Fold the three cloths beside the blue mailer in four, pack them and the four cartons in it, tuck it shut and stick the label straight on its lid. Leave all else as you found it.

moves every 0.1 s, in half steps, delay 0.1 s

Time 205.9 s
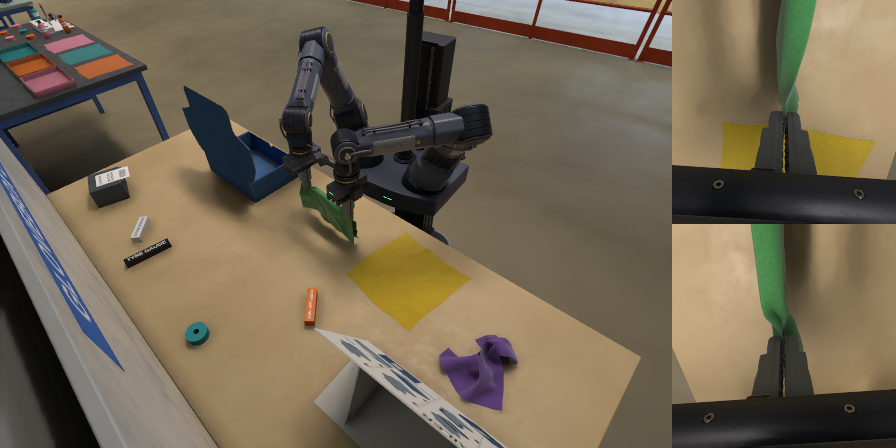C545 R466687480500600500426500432002e479606555 L499687445500600500574500567002e576624456

hold
R499498503
hold
hold
L501500502
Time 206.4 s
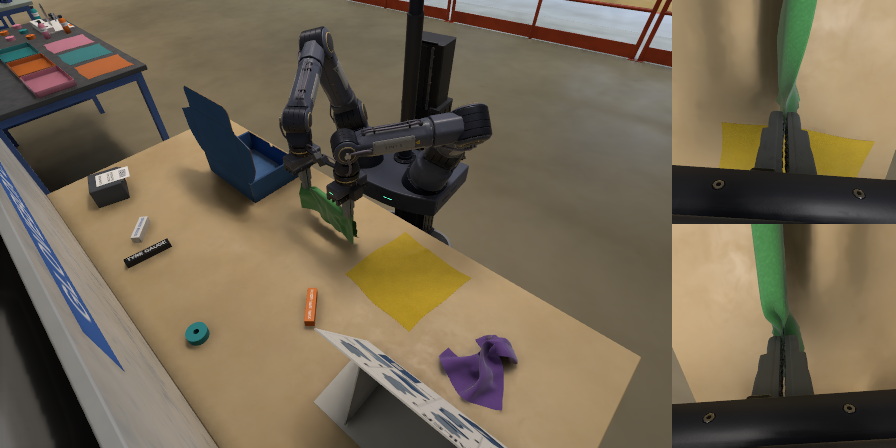C545 R466687481500600500426500432002e479606555 L499687445500600500574500568002e576624456

hold
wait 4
R502500506 L503498503
R504500507 L504498505
R509498510 L509498510
R513498513 L513498513
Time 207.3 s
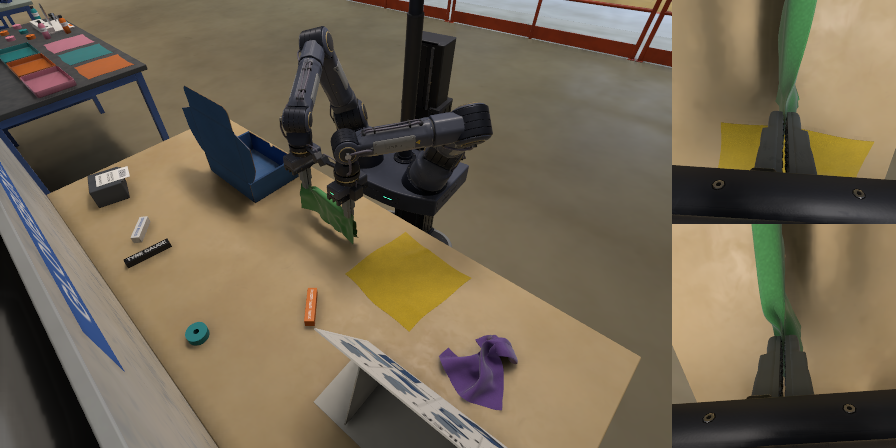C545 R466687481500600500426500432002e479605555 L499687446500600500574500568002e577624456

R518498517 L518500517501500497500
R522500522501500497500 L521500520
R525500525 L525500525
R528500527501500497500 L528500529
R528500529 L530500528501500497500
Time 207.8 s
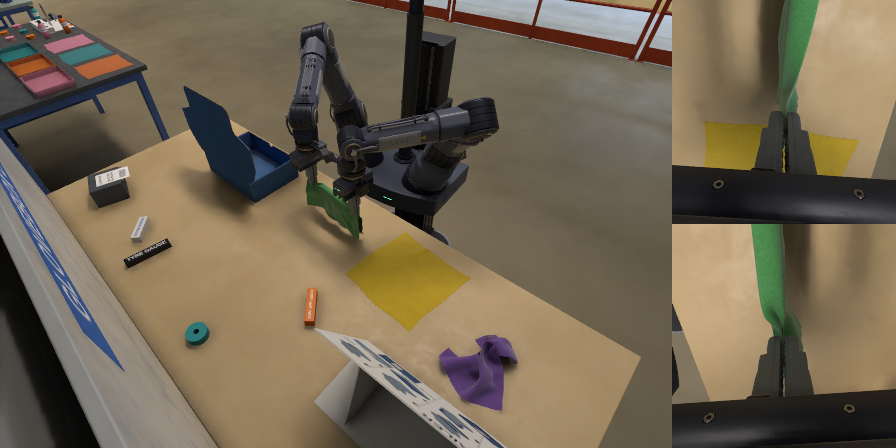C545 R472687486501600501426501432002e480603561 L505687451501600501574499568002e583620459

R528502529501500497500 L530500528503500497500
R529502531 L530500528
R531500530503500497500 L530502528501500497500
R534502533 L533502531503500497500e523492513
R535504535503500497500 L536504534505500496500
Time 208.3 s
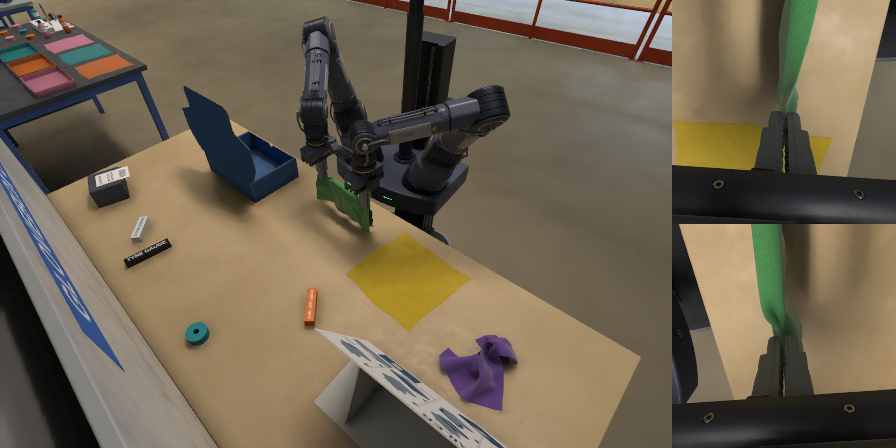C545 R479688493503600502426504432002e481602566 L512688458502600502574497568002e588617463

R537504536505500496500 L539504536503500495500
R535504535505500496500 L535504535503502495500
R531506530503500497500 L531506530505500496500
R525506524503500497500 L525506524505500496500
R513508513504500494500 L512506511503500495500
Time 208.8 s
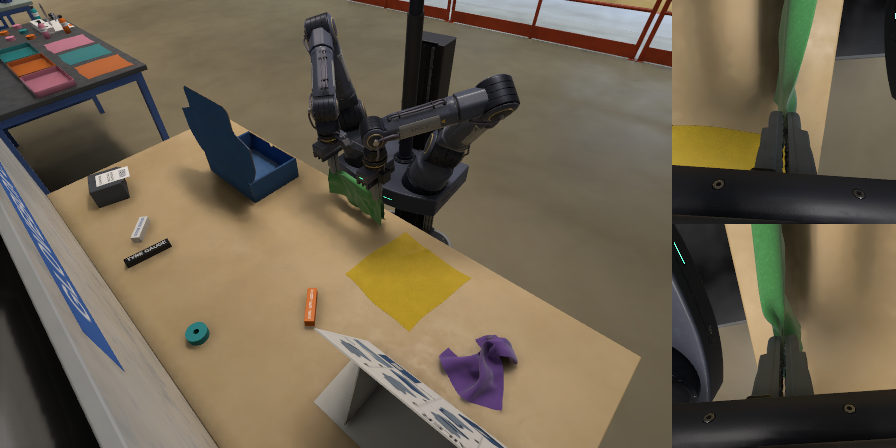C545 R489689502506600505426508433002e482601571 L521689466506600505574492567002e594614469

R498510501504500494500 L497508499503500495500
R483510487504500494500 L483512487504500494500
R474510477504500494500 L475512476504500494500
R472512473504500494500 L473512475504500494500
R474512477505500496500 L474512477505500496500
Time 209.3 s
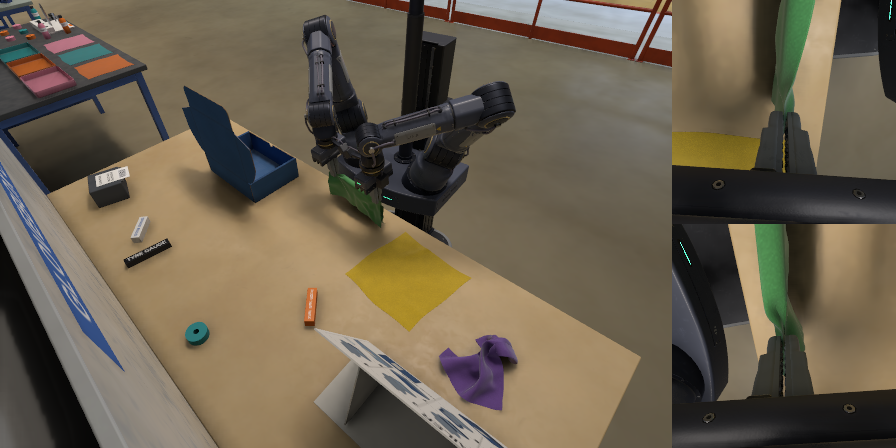C545 R487692500511599510427515433002e481602566 L520692465511599509573485567002e589617464

R477510480505500496500 L477510480505500496500
R480508483504500494500e498510467 L480508483503500495500
R486508488 L485506486503500495500
R489506491501500497500 L489504491503500497500
R492502494501500497500 L494502494
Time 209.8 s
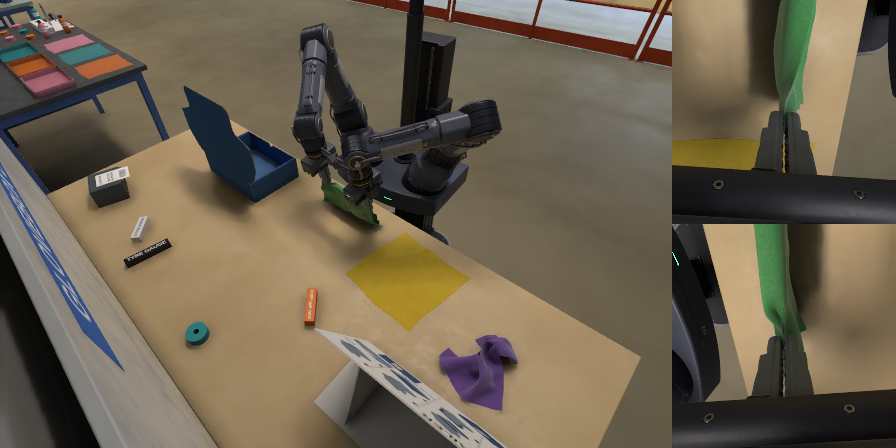C545 R481695495516598514428521434002e479605557 L513695459516598514572479566002e581623456

R495500497 L497502497
L498500501
R501500502
R501500502
hold
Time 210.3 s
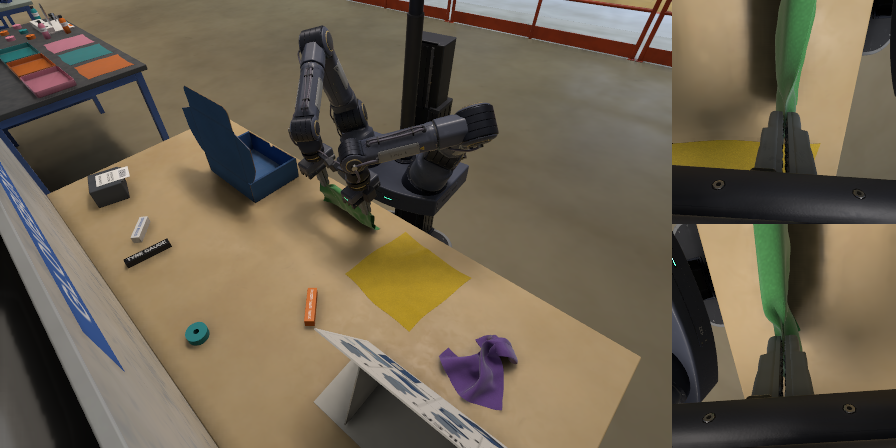C545 R480696493517598514428522434002e479605556 L512696458516598515572478566002e580624455

hold
R501496502 L501496502
R501494502 L503494501
R503490503499500503500 L503490503
R504488505 L504486505498500501500
R504484507497500505500 L504482505497500503500
R506480506496500506500 L506480506496500506500
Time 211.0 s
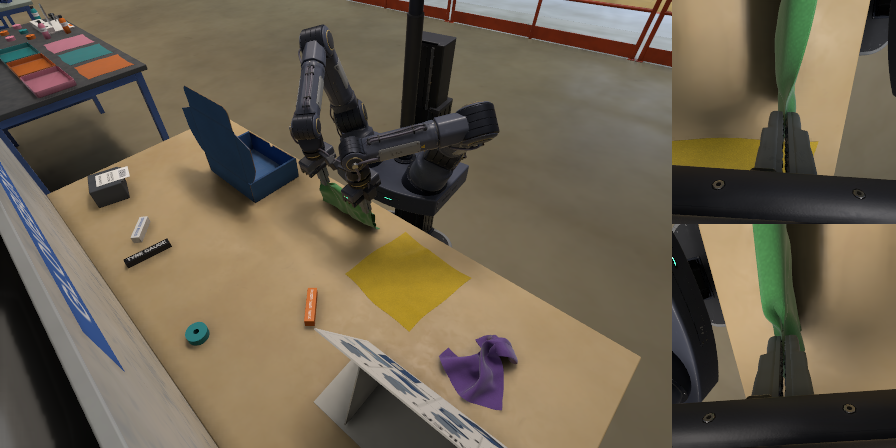C545 R480694494515598514428521434002e480605558 L513694458515598514572479566002e581623457

R509478510496500506500 L509480510496500506500
R510482511496500506500 L510482511495500504500e521488514
R513488515496500506500 L513486515495500504500e521488514
R518492517495500504500 L518492517495500504500e525486519
R525494524497500503500 L525494524497500503500e529482524
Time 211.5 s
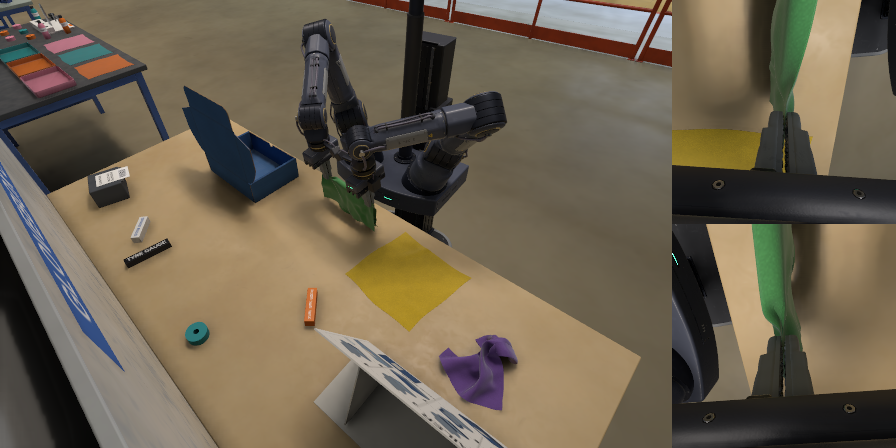C545 R483690496510599510427514433002e481603563 L515690460511599510573485567002e586619461

R528496529497500503500 L528496529497500503500
R533496531497500503500 L533496531497500503500
R536496534497500503500 L536496534497500505500
R535498535497500503500 L536496534497500505500
R535498537497498503500 L536496534497500503500
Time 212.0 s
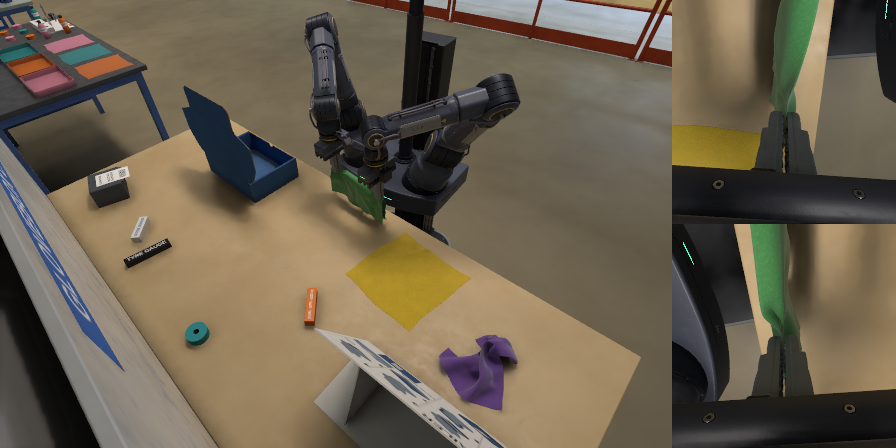C545 R491689503507600506426510433002e483601572 L523689468507600506574490567002e595613471

R537500536497500503500 L536498534
R537502536499500503500 L537500536499500503500
R538504538499500503500 L540504538
R538506538 L540506538498500501500
R533508531499500503500 L533508531496500501500
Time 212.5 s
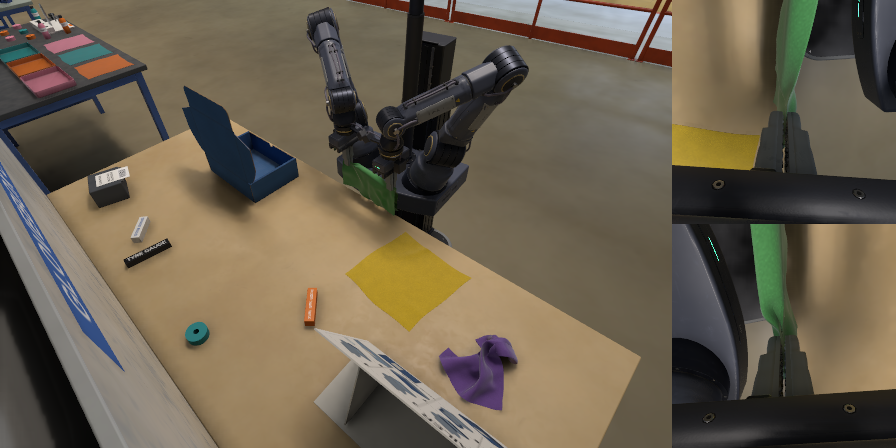C545 R502689514504600504426505433002e484600583 L535689478505600504574494567002e603603497

R525512524 L525512524
R516522516 L516520516
R509532510501500497500 L509532510504500499500
R506544506503500495500 L508544506505500496500
R503550503504500494500 L505550503504500494500
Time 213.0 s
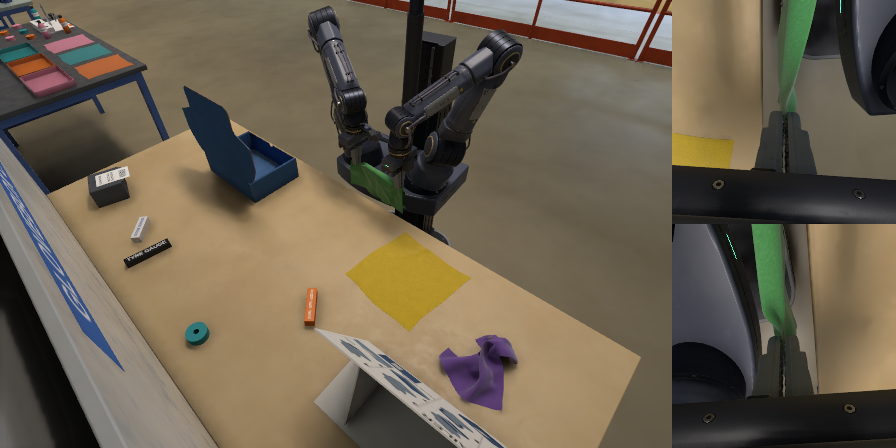C545 R507694518503600504426505433002e484600583 L540694483504600504574494567002e603602504

R500544500506500494500 L501544502506500494500e498530398
R495534497508500491500 L495534497508500491500e492538393
R484526489509500489500 L485526486509500489500e478544389
R474520477511500488500 L474520479511500488500e465550392
R467518471513500487500 L468518473511500488500e456552403
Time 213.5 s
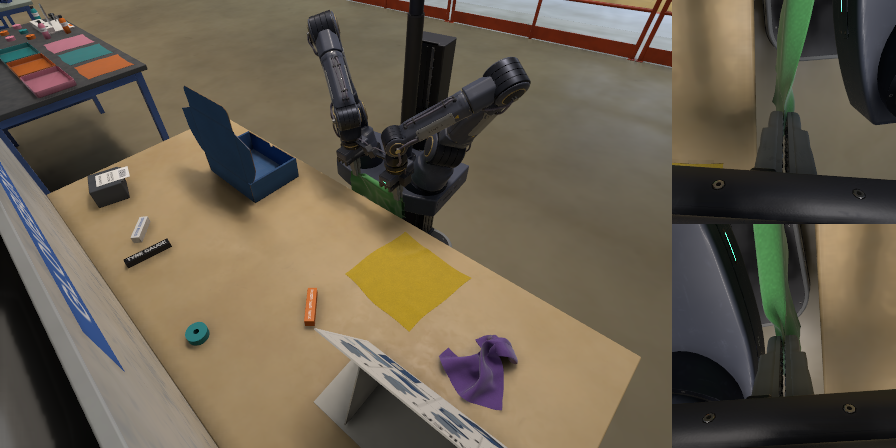C545 R506705517511599510427515433002e484601572 L539705482512599511573484567002e601611477

R469514470513500487500 L467516471511500488500e454548423
R468512473511500488500 L467514471509500489500e452546438
R469512475508500491500 L470512474507500489500
R471510476506500492500 L473510475508500491500
R470508474508500491500 L470508474508500491500
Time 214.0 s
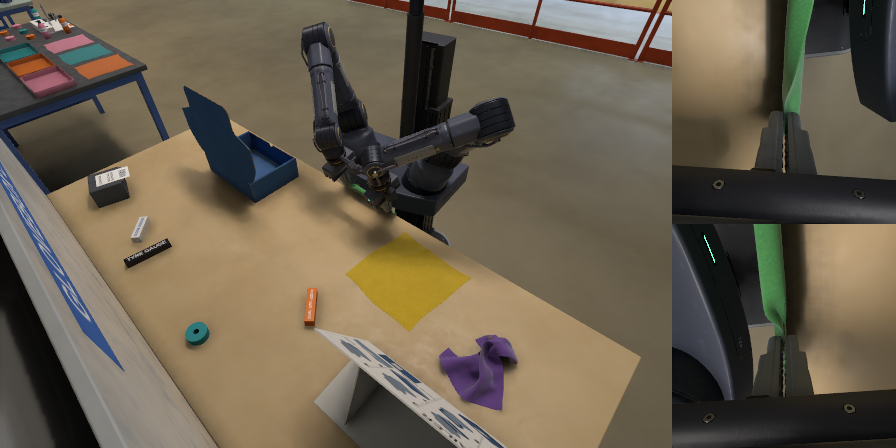C545 R496710508523595521430531436002e479606556 L529710473524595521570468564002e586625455

R470508474508500491500 L470508474508500491500
R468508473508500491500e487522454 L470508472508500491500
R470506472508500491500 L470506472508500491500
R470504472508500491500 L470504472508500491500
R468504473506500494500 L468504473504500494500
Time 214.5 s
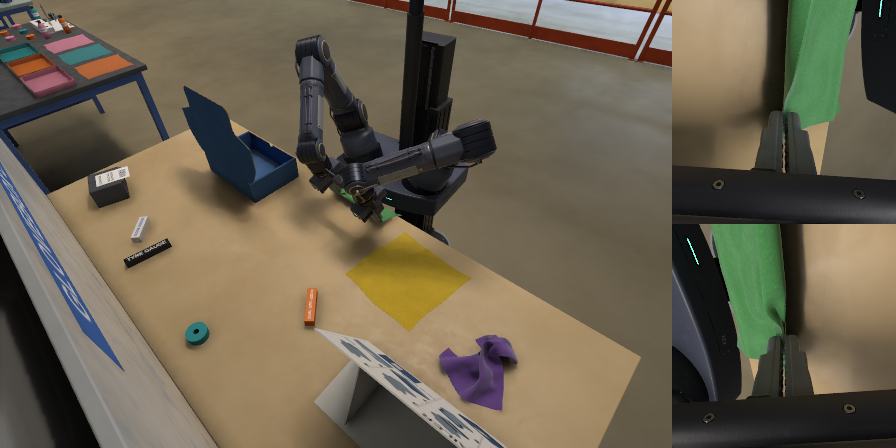C545 R488712500531591528433542439002e474612545 L520712465532590529566457561002e575634447

R470504472505500496500 L468504473503500497500
R470504472 L470504472503500497500
R470504474501500497500 L470504474
R472504478503500497500 L474502477501500497500
R474502477 L474502479501500497500
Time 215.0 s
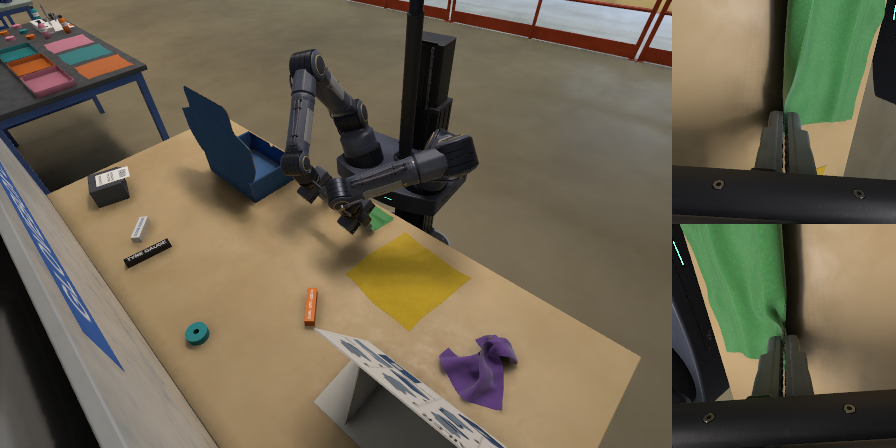C545 R480713493534588532435547440002e471617538 L513714458535588532565453560002e567640445

R479500480501500497500 L477502480501500497500
R482500485501500497500 L482500483501500497500e477524493
R485500486 L485500486
R486500488502500499500 L486500488
R489500491 L489500491501500497500
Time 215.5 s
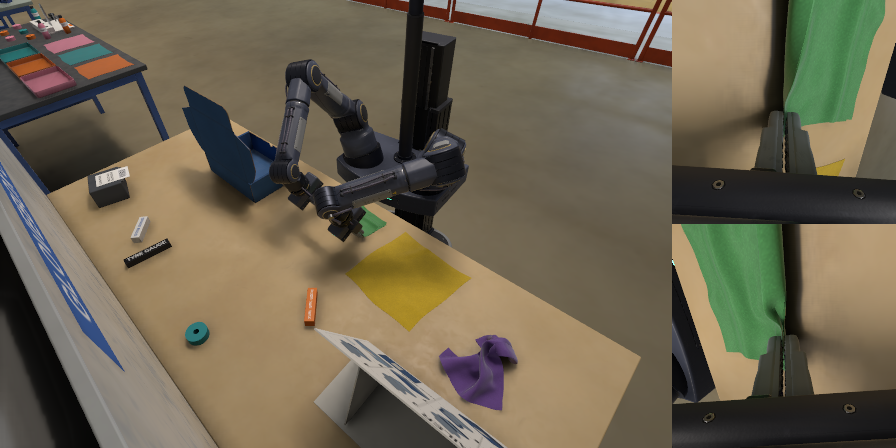C545 R474714487536587533436549441002e468622533 L506714452537587534564450559002e560645444

R492500494 L491498492
R494500496
R497498499 L497500499
hold
hold
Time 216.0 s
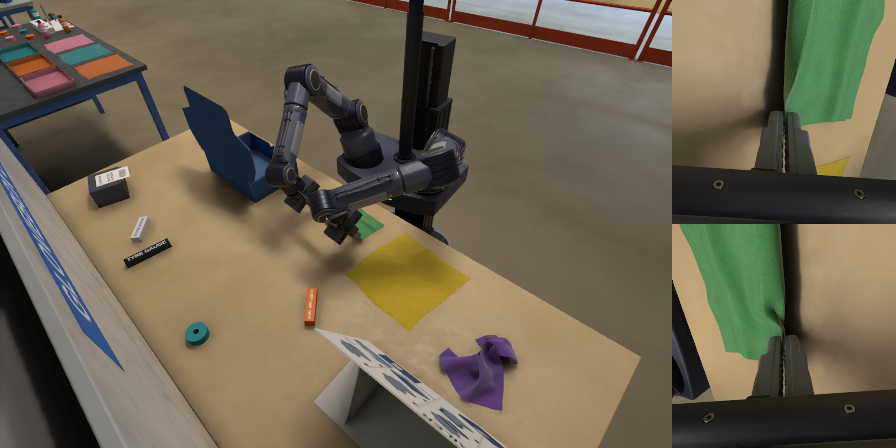C545 R472714486536587534436550441002e468624532 L504714450537586534563449559002e558647444

hold
hold
R500498500500500500510 L501498502499500503510
R498498501498500501505 L501496502499502503505
R498500501497500503508 L500496500497502503507
R498500501495500504500 L498498501495500504500
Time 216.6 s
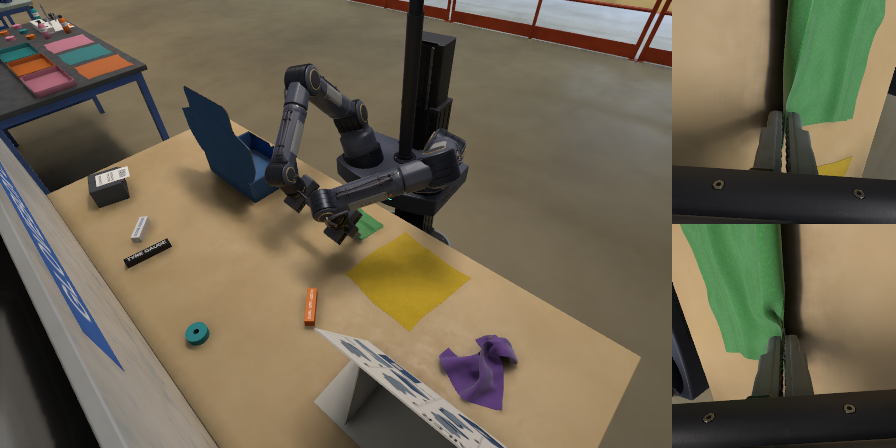C545 R471714486535588533436548441006e468623532 L504714450536587533565451559005e558646444

R497498499495500504512 L497498499496500506512
R497498499494500506500 L497498499496500506500
R497500497494500506504 L497498499494500506515
R495500497492500507500 L495498497492500509500
R494500496492500509500 L495500497492500509500
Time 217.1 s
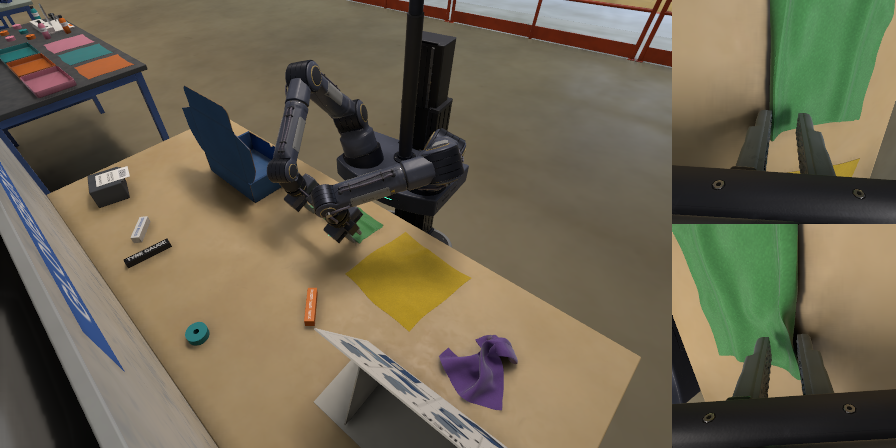C545 R470714485531591529434542438022e469621534 L503714449532590528567457561021e560644444

R495500497492500509500 L495500497490500509500
R495500497492500509504 L494500496490500509504
R494500496490500509500 L494500496492500509500
R496500495490500509500 L495500497492500509500
R494500496492500509500 L494500496492500509500
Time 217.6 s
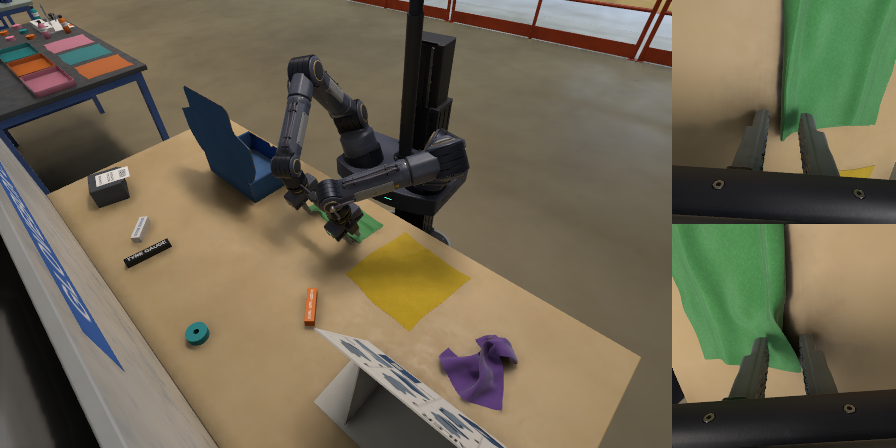C545 R469715483523595521430532436026e470619536 L501714448524595521570468564025e563641445

R492500496492500509500 L494500494492500509503
R491500492492500509500 L492500494492500509500
R491500490492500509500 L489500493490500509500
R488500489492500509500 L488500489490500509500
R486500490492500507503 L487500487492500509500
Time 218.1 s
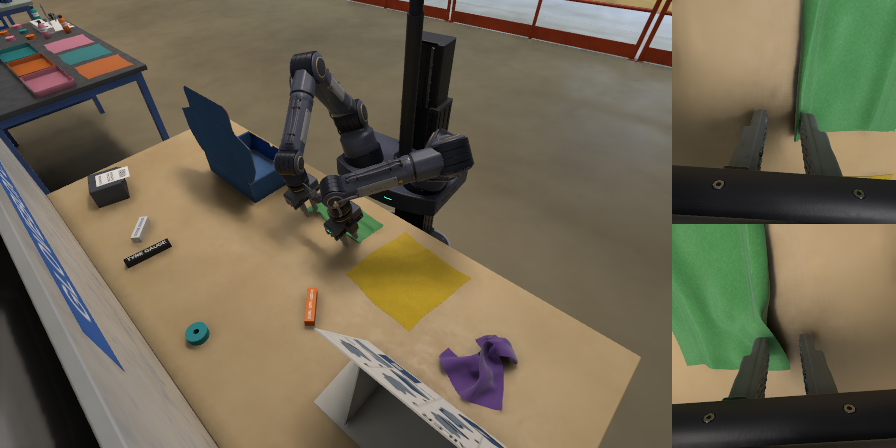C545 R466715480515598514428520434026e472617538 L498715445515598513573480566028e566639446

R486498490490500508500 L486498488492500509500
R486494490492500509506 L486494490492500509504
R489484491494500508500 L489484491492500509500
R491474492494500506504 L491474492494500506507
R494468496494500506500 L494468496494500506500
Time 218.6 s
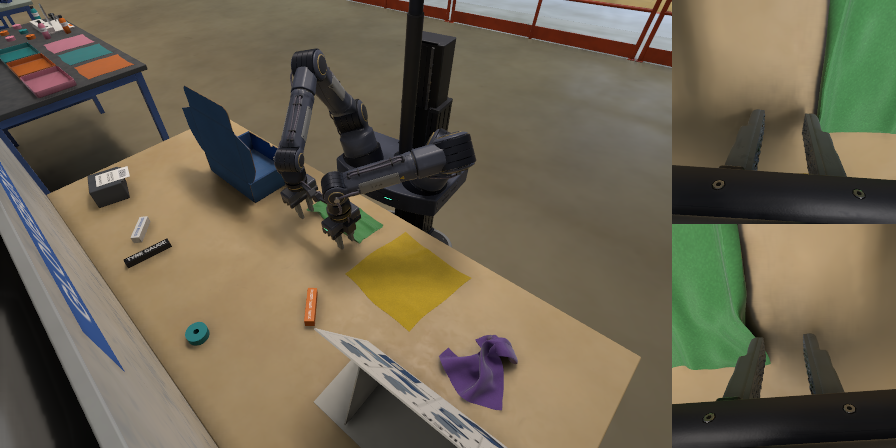C545 R463713478509599508427512433036e473615539 L495713442508599507574489567036e567637447

R497466499494500506504 L495466497494500506504e510490505
R501468502496500506500 L500468500496500506500
R501472502495500504503 L503470501497500503504
R503474503497500503500 L504472505497500503500
R504476507497502503503 L504476507497500503503
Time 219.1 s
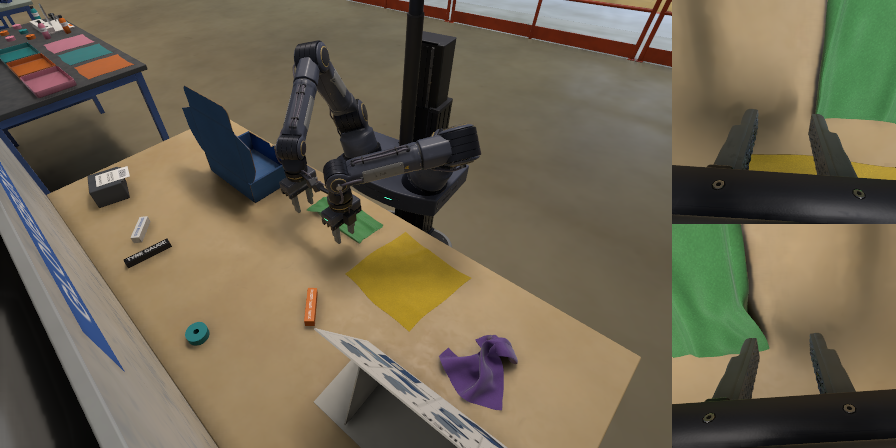C545 R462705477504600503427505432043e475612544 L495705442503600503574496567043e569634449

R507478508497500503500 L507478508497500503500
R507480508497500503500 L507480508497500503500
R506484506499500503500 L506484506
R504488505 L506488506499500503500
R504492505498500501500 L504492505
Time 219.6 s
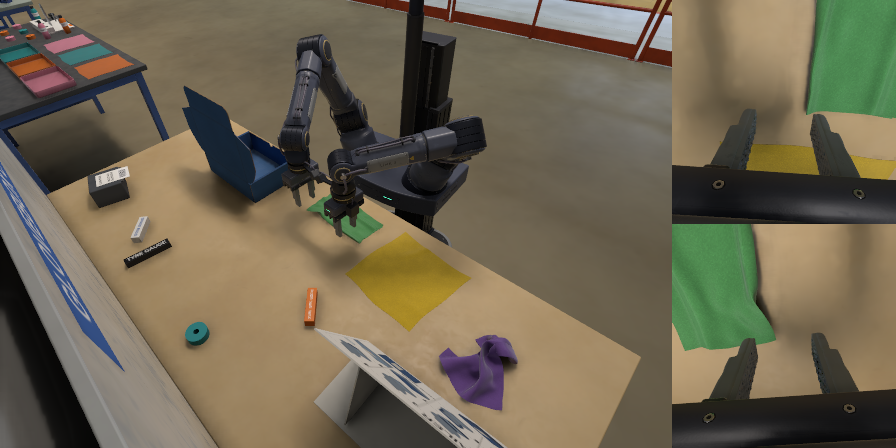C545 R464700479501600501426501432046e477609549 L496699443500600500574500567046e574629451

R504494505 L503494503498500501503
Re508498498
L501498502500500500500
hold
hold
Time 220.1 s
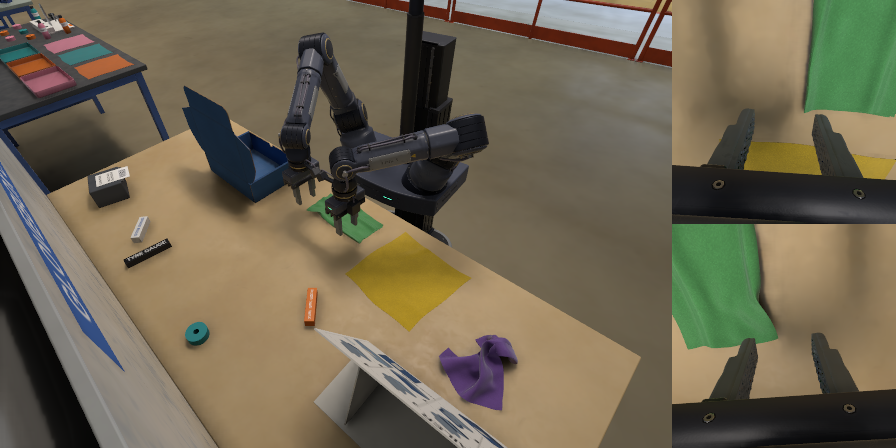C545 R464699479501600500426501432046e478608549 L497699444500600500574500567049e574629452

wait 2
R503498501500502500503 L502498499
R503498501500504500500 L505496496
R503498503500510500500 L512494492
R506498504501514502500 L517492488
R508498504501518502500 L524490484
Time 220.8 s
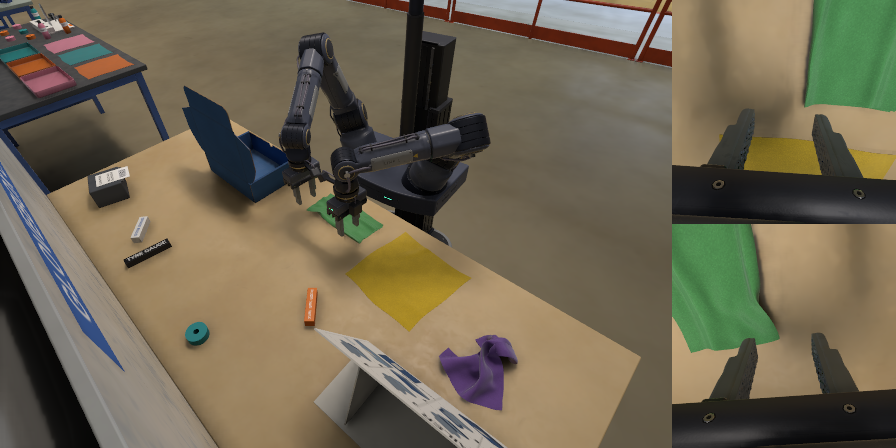C545 R465699479501600500422500438049e479608549 L499698442500600500574500567049e576628452

R510498505500522500500 L529488478
R512498504500528500500 L533488472
R514496504500532500500 L538486469
R516496503500534500500 L540488468e530502501
R516496503500534500500 L541488465
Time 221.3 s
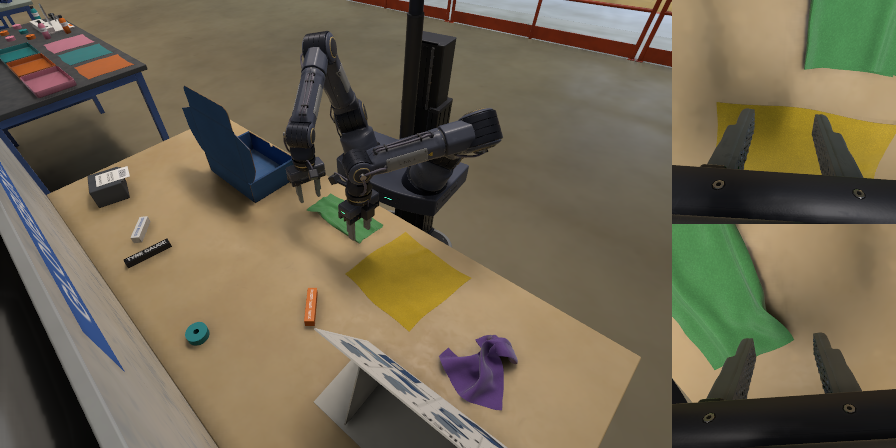C545 R467698480500600500409501458049e482607549 L507695434500600500574500567049e582627453

R517498501500536500500 L543488465
R519498500500534500500 L540490468500502500500
R520500502500534500500 L541492465
R521498501500534500500 L542494467
R521498501501536502500 L544496467
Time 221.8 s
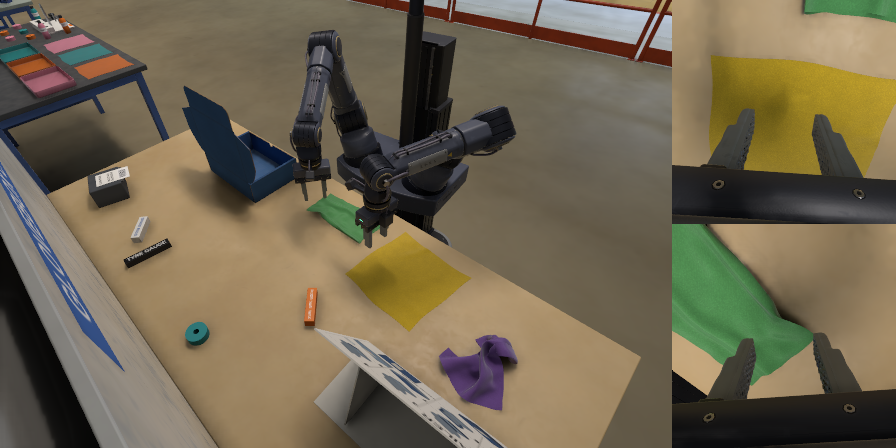C545 R472698480500600500401500489049e486606549 L518693424500600500575500566049e590626454

R521498499501534502500 L542496467
R521500499500534500500 L542498467
R523500499500534500500 L542498467e520508498
R530502496500534500500 L542498467499502498500e520510496
R534502493498534501500 L542500467
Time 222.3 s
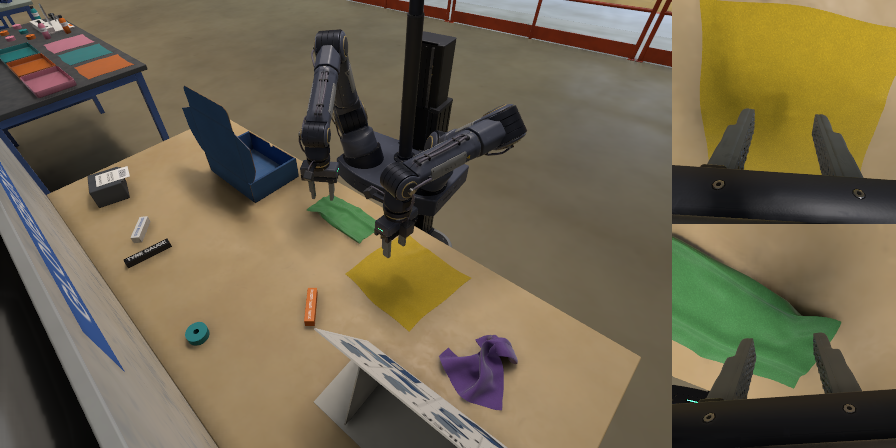C545 R479698479500600501403500522049e491606548 L530693415500600500575500566049e596626455

R537506492498534501500 L541500465
R539510491500534500500 L542500467
R537512490500536500500 L542502467500502500500
R535514491500534500500 L542502467
R527518493500532500500 L540502468
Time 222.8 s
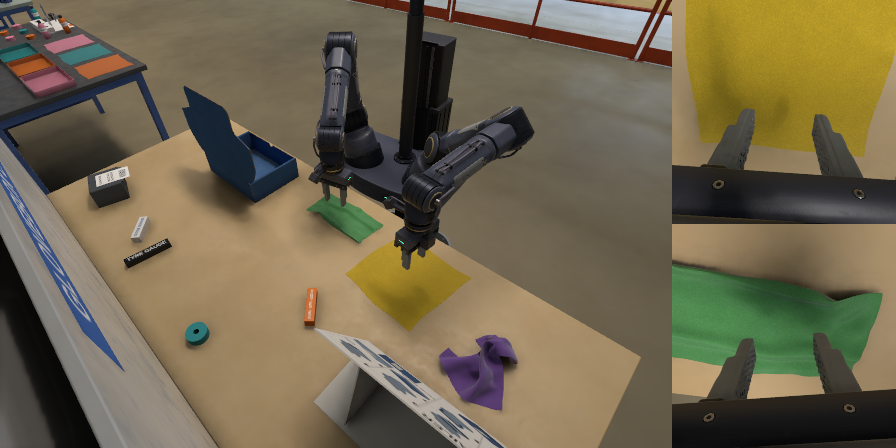C545 R490701475499600501417499556049e499607544 L542693404500600501576499565049e601629455

R522520495499532498500e528506482 L541502470
R513524500499524498500e522506484 L537504473
R505530503498514501500e511508484 L532504477498502501500
R499538503500508500500e503512482 L525502481
R499538503500502500500e499512479 L519500487
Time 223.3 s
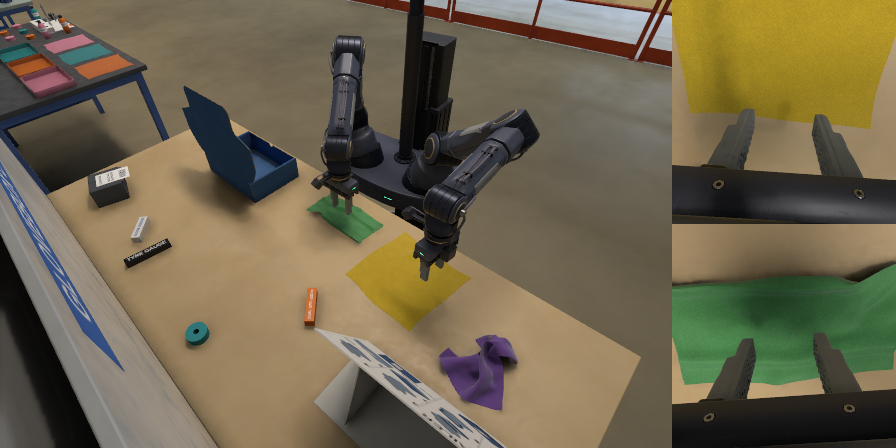C545 R493708474500600500429500570049e504608541 L551695397500600500576500564049e604630454

R501528502 L512502492
R501518504 L509500495
hold
hold
hold
